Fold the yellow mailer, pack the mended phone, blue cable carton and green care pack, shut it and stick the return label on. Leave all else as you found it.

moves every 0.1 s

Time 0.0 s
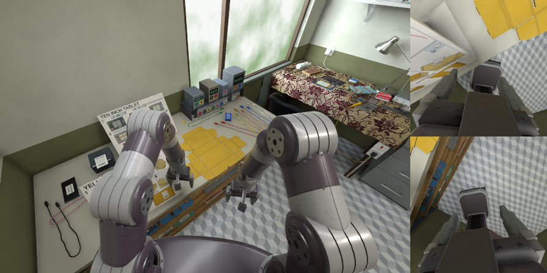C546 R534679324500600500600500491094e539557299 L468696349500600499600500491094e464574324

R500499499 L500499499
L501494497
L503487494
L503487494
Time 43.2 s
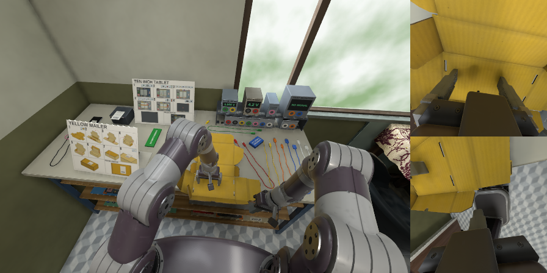C546 R546695317459591506590541490000e565575298 L502701355500600505599500489093e486581323

R477508476
R491502491
R499500499499500500500
hold
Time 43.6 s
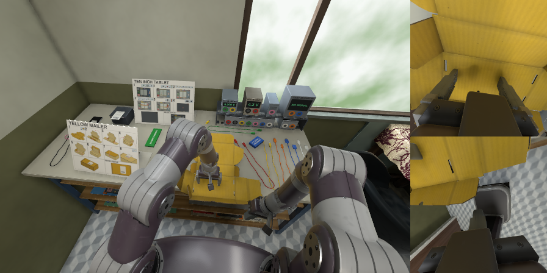C546 R543696313460591504591540490000e561576296 L502701355500600505599500489093e486581323

hold
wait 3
R500500501
hold
hold
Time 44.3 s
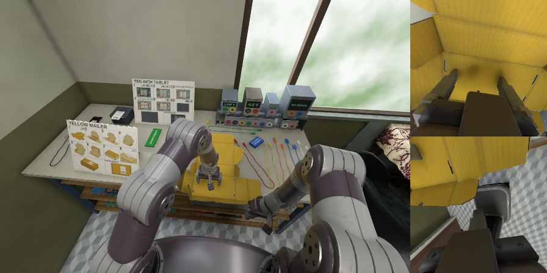C546 R543697313460591504591540490000e561576296 L502701355500600505599500489093e486581323

hold
R500499511500499500500
R502499523
R505495527501499500500
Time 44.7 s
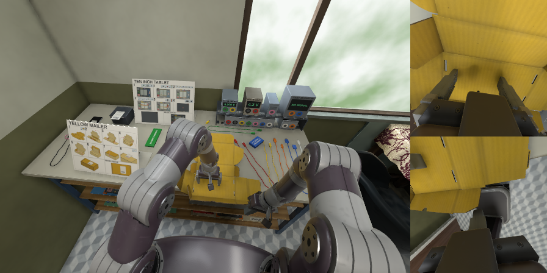C546 R544696320460591504591540491000e561577299 L502701355500600505599500489093e486581323

R507490527
R503488526
R496489527500500500500
R487490525
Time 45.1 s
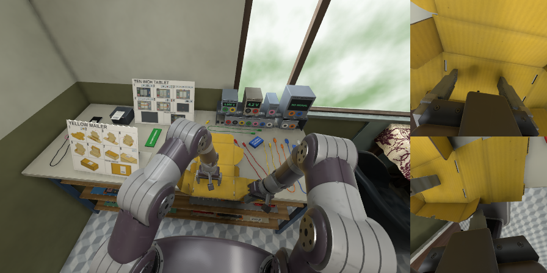C546 R544692330460591504591541491000e561575303 L502701355500600505599500489093e486581323

R480492521
R475495515
R472499510
R471505505
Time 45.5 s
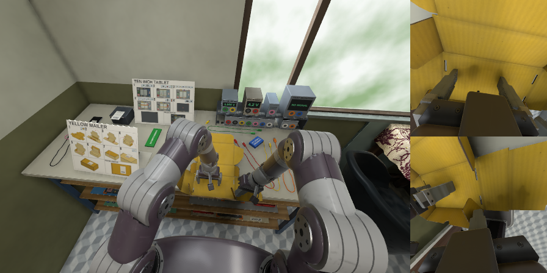C546 R533690337460592504591540491000e554574306 L502701355500600505599500489093e486581323

R473510502
R483508500
R496502499
R514493498
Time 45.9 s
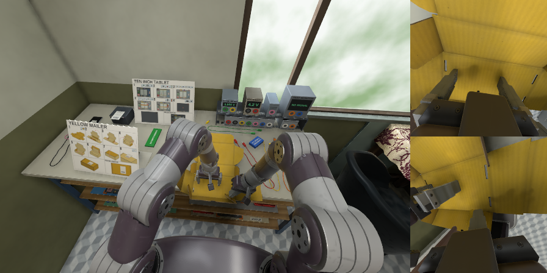C546 R528693337460591504591541491000e550577307 L502701355500600505599500489093e486581323

R527488497
R533492493
R535499488
R537500488500500503500e530501498 Le501504501
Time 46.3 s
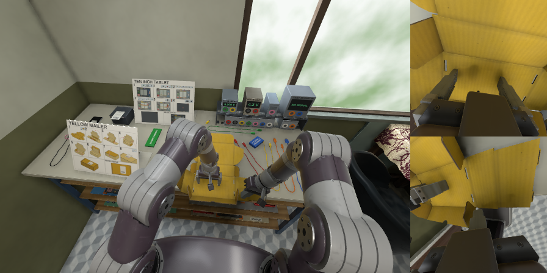C546 R543690334459591505590542491000e558574305 L502701355500600505599500489093e486581323

R539498492499499506500
R541498496498498508500
R542500497496497509500
R542501497494496509500
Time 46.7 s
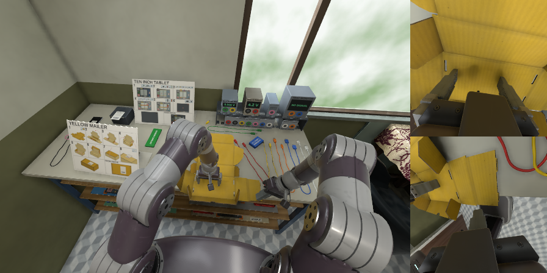C546 R560690332447585500585553492000e574578305 L502701355500600505599500489093e486582323

R539502497494496508500
R524502497496497505500
R508501498
hold
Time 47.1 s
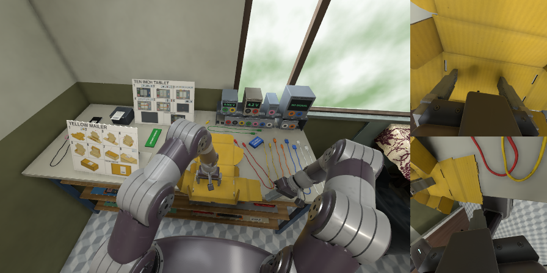C546 R569691331442581494581558492000e583584306 L501701355500600505599500489093e485582323

hold
R500499500500500500540
R500499500500500500540
R499499499500500500540
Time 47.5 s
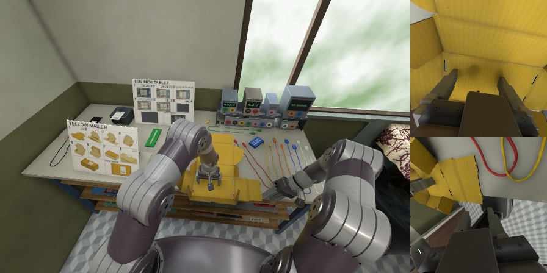C546 R569691331442581494581558492040e583584307 L502701355500600505599500489093e486582323

R499500499500500500521
hold
hold
R498507499
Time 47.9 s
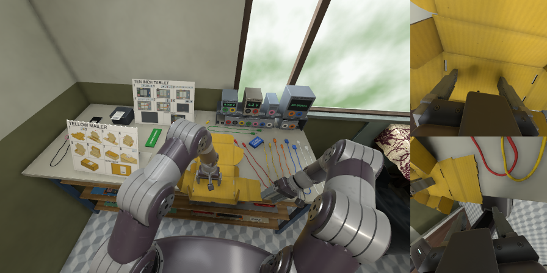C546 R569691331442581494581558492061e583584307 L502701355500600505599500489093e486582323

R495521499500500501500
R489529499500500503500
R482528500500500505500
R478520501500500504500
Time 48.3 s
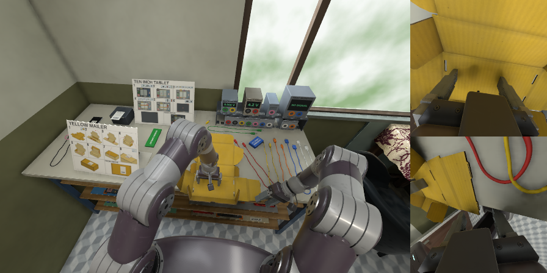C546 R563703331437578493578562492061e584594310 L501701355500600505599500489093e485582323

R479510501
R480502501
R481500502
R486499501500501494500
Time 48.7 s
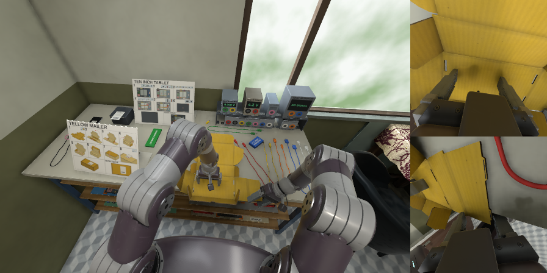C546 R556704332437578493578562492061e580596313 L502701355500600505599500489093e486582323

R495496500499500485500
R501494499498500478500
R502493499497500475500
R501493499497500474500
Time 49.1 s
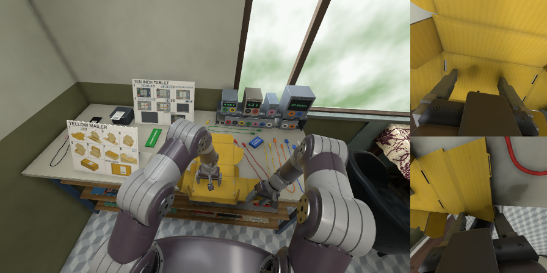C546 R556702332466594491594533490062e569585313 L502701355500600505599500489094e486582323

R501493500497499474500
R500493500497499475500
R499493500497499475500
R495492502499499481500
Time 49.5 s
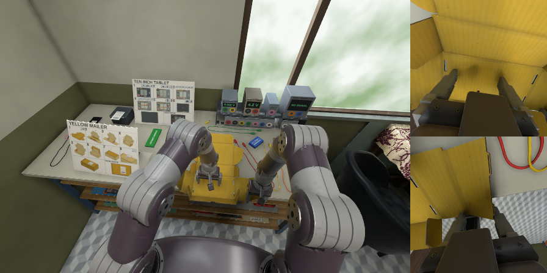C546 R556699331501599487599497490063e554577315 L502701355500600505599500489094e486582323

R491491502500499490500
R487491502
R485493502
R487496502
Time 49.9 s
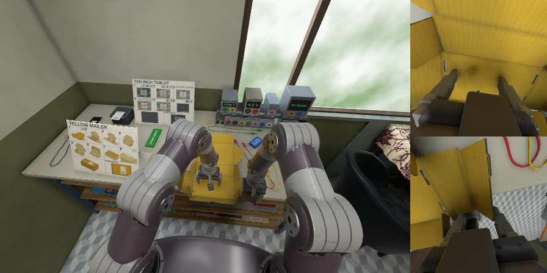C546 R552696332507599487599492490062e547575314 L502701355500600505599500489094e486582323

hold
R498500500
hold
hold
R499500500500500500460
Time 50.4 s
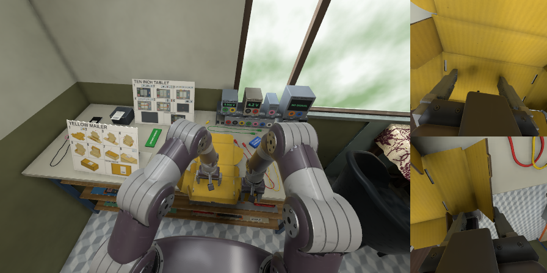C546 R550696332506599487599492490062e546575314 L502701355500600505599500489094e486582323

R499500500500500500460
R499500499500500500460
R499500499500500500478
hold
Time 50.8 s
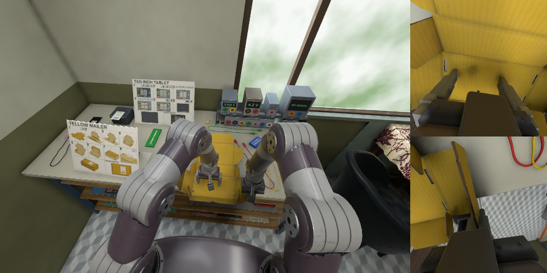C546 R550696332506599487599492490007e546575314 L502701355500600505599500489094e486582323

hold
R498500499499500494500
R496500499497500483500
R494494500498500483500
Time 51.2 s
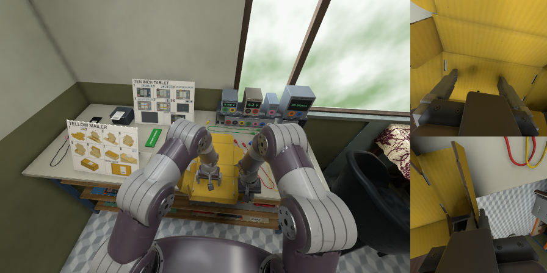C546 R550696332518597485598481490007e541576314 L501701355500600505599500489093e485582323

R494484501500500496500
R492477502502500507500
R489475502502500510500
R485477502501499510500
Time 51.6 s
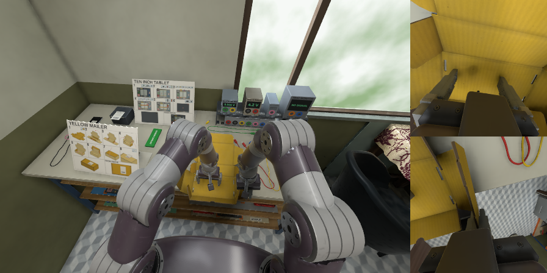C546 R546687333513598486598485490007e541570310 L502701355500600505599500489094e486582323

R481479502501500509500
R478482502501500507500
R476487502501500504500
R480488502
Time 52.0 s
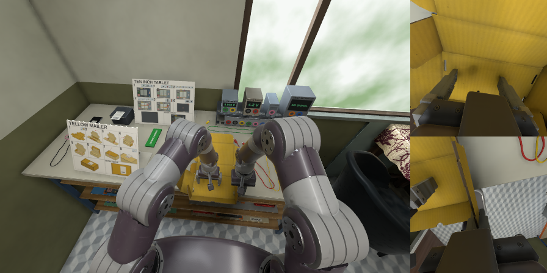C546 R537681333505599486599493490007e539565306 L502701355501600505599499489094e486582323

R489492501
R502496500501500501500
R515500499501500503500
R522503498501500505500
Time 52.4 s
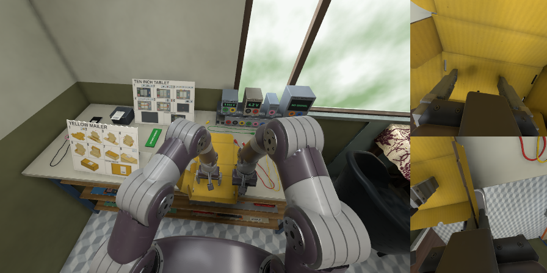C546 R539681333502599487599497490007e541564306 L502701355502600505599499489094e485581323

R523506498502500507500
R517505498502500507500
R509501499
hold
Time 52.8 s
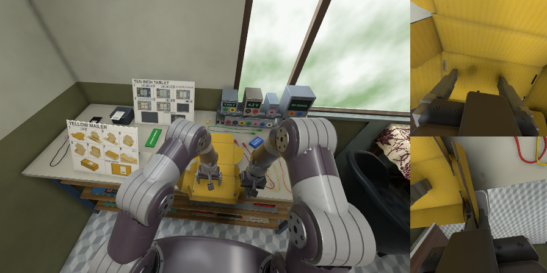C546 R545684333493599488599505490007e548566307 L502701355502600505599499489094e485581323

hold
hold
R500500499500500499524
hold
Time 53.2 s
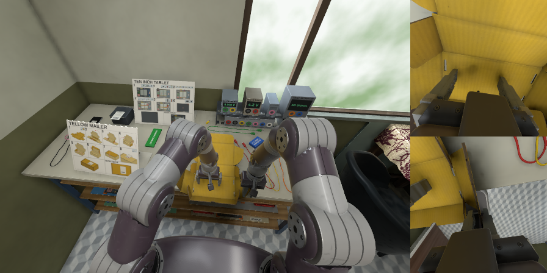C546 R545684333494599488599505490031e548566307 L502701355501600505599500489094e485582323

R500499500500500500500 L500499500500500500500
R499499500
hold
hold
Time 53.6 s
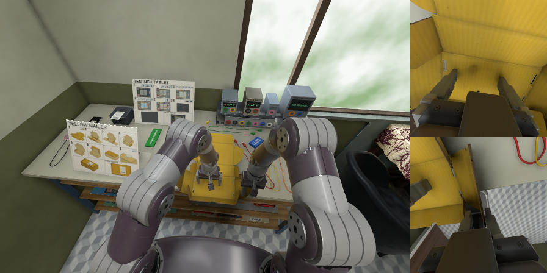C546 R545684333494599488599505490031e548566307 L502701354501600504599499489094e486582322

L500499499
hold
R500486501 L500502499
R501470503 L500504499
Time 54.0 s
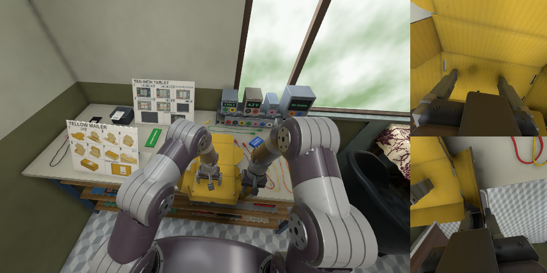C546 R545680333494599488599505490031e548564306 L502701355501600505599500489094e486582323

R502461504 L499505499
R502460504
R502472503
hold
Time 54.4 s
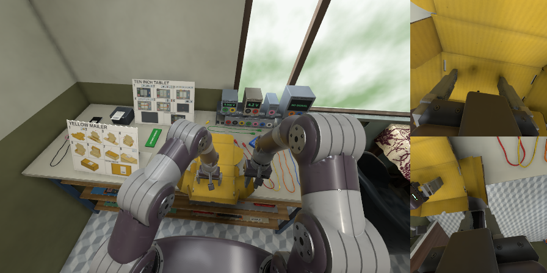C546 R546667335494599488599505490031e548556298 L502701355501600505599500489094e486582323

hold
R499500500
R499499500500499500540
R497499504502488500540
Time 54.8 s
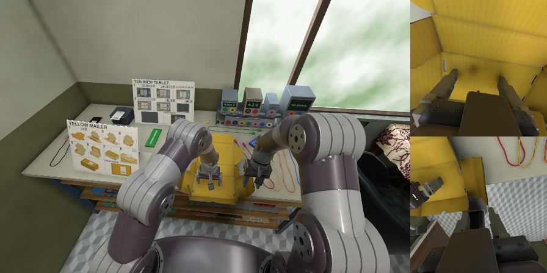C546 R546667335494599488600505493060e548556298 L502701355500600504599500489094e486582323

R495500509505474501540
R493500512507466501523
R493500512507464501500
R493500512507464501500
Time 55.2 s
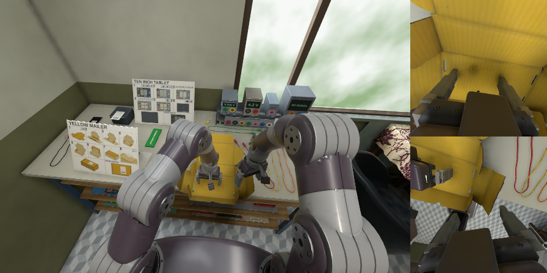C546 R544667340497600494593505535094e546556299 L502701355500600504599500489094e486582323

R493500513507465501500
R493501514506465501500
R493503515505464502500
R493508517501465503500
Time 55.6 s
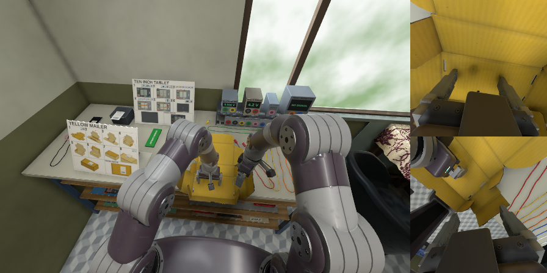C546 R540668347495600501557502582094e545558300 L502701355500600505599500489094e486582323

R495513521496465504500
R497518524490466505500
R498521525487468504500
R499516518491479503500
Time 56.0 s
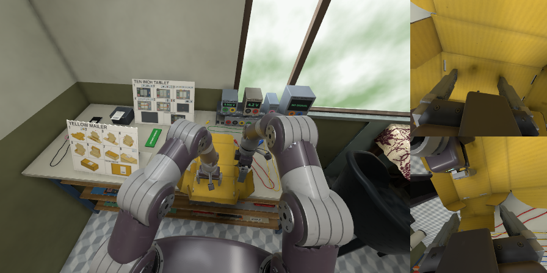C546 R539676357493598482512518598094e545571314 L502701355500600504599500489094e486582323

R499507507497491501500
hold
hold
hold
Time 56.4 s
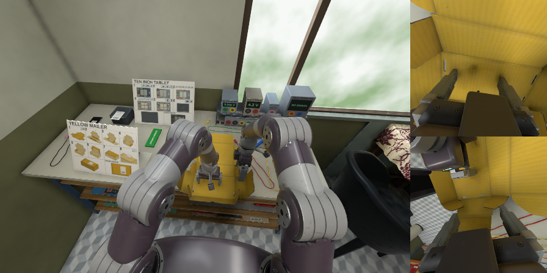C546 R539677358493598481508519598094e545574317 L502701355500600505599500489094e486582323

hold
R500507499500501500500
R500515499
R499516499
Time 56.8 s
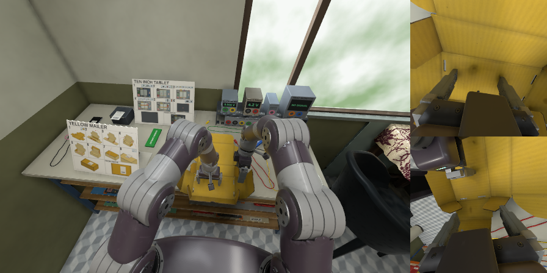C546 R539681357493598481509519598094e545576318 L502701355500600504599500489094e486582323

R499512499
R499505495502501500500
R498502488503501499500
R498502483502500499500
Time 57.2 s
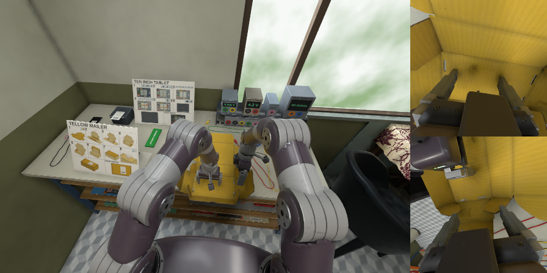C546 R539683355494599486510515598094e545575318 L502701355500600505599500489094e486582323

R498502483
R498502483
R497503483497500501500
R497503482496500501500
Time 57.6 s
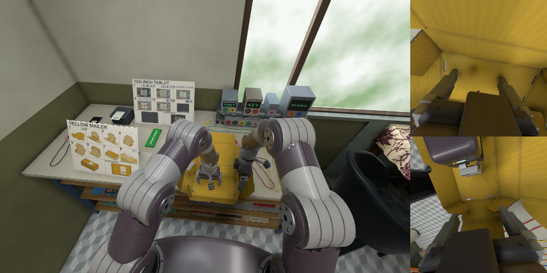C546 R538683349493599486510515598094e544572315 L502701355500600505599500489094e486582323

R497504483
R497508488504500499500
R497510493511500498500
R495508496508500499500
